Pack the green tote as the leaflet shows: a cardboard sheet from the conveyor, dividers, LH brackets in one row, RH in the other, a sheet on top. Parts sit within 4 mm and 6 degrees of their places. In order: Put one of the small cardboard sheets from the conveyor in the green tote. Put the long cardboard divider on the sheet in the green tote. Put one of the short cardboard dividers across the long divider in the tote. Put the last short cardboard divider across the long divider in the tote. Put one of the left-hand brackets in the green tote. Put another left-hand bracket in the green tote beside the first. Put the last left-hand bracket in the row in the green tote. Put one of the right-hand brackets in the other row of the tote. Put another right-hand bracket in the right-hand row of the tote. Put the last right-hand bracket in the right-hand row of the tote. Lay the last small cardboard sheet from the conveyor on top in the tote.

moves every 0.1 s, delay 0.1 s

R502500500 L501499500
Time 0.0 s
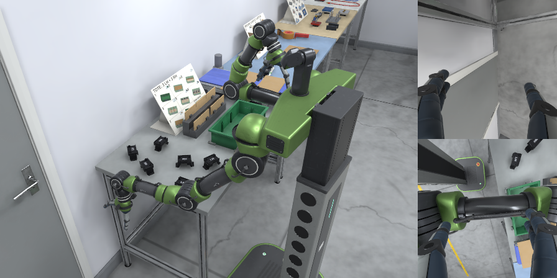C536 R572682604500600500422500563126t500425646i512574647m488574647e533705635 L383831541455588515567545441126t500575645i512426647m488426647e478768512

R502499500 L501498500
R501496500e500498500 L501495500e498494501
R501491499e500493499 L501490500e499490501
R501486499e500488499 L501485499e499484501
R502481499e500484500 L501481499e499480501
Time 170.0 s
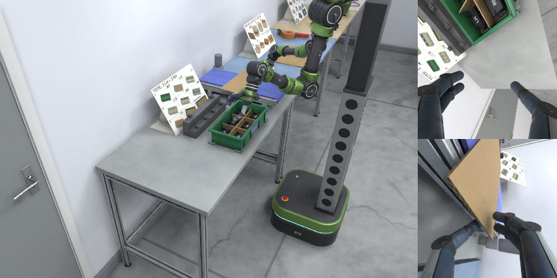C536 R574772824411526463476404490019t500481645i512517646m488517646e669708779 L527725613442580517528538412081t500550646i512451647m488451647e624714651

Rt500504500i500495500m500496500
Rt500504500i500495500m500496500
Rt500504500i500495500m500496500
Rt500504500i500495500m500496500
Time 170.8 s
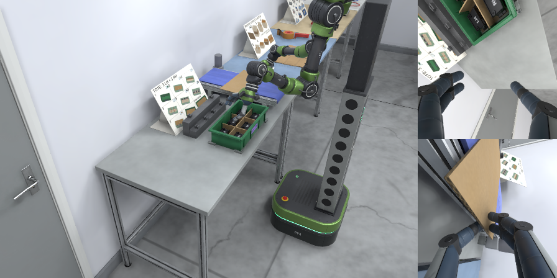C536 R575772824411526463476404490003t500490646i512510647m488509647e669708779 L527725613442580517528538412081t500550646i512451647m488451647e624714651

Rt500515492i500485494m500489494
Rt500525485i500479490m500482490
Rt500527483i500477488m500479488
R501496500499500502500t500526484m500480489
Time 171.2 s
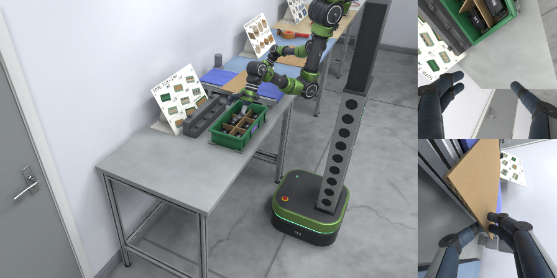C536 R574772823411526463476403490000t500492644i512507646m488507646e669708779 L527725613442580517528538412081t500550646i512451647m488451647e624714651

R501489500498500505500
R501479499496500510500
R501469498494500515500
R501462498492500518500
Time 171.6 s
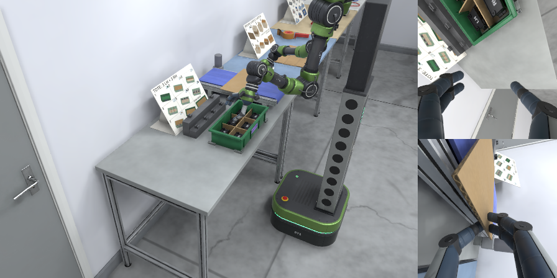C536 R574768823409518462483402493000t500492644i512507646m488507646e669708779 L527725613442580517528538412081t500550646i512451647m488451647e624714651

R500458497491500520500
R499458489492500520500t500524486
R497460474493500518500
R496467455495499514500t500522488i500477487m500478488
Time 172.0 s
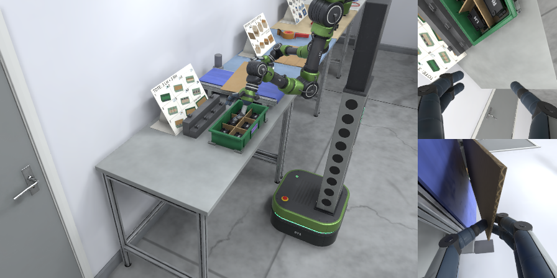C536 R574753821408495462505400502000t500494643i512508646m488509646e672709777 L527725613442580517528538412081t500550646i512451647m488451647e624714651

R495476439
R494485429500499504500
R493490425501499502500
R493493424501498502500
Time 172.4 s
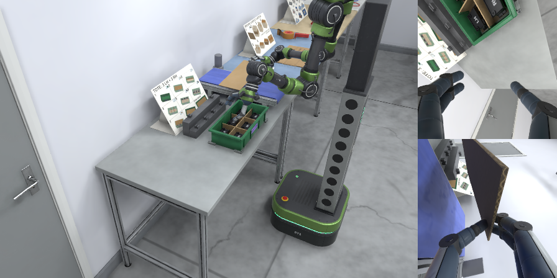C536 R571746801409486461514401504000t500494643i512508646m488509646e679713764 L527725613442580517528538412081t500550646i512451647m488451647e624714651

R493494425501498502500
R494496425
R494497425502499501500
R494499425502499501500t500521489i500476487m500477488
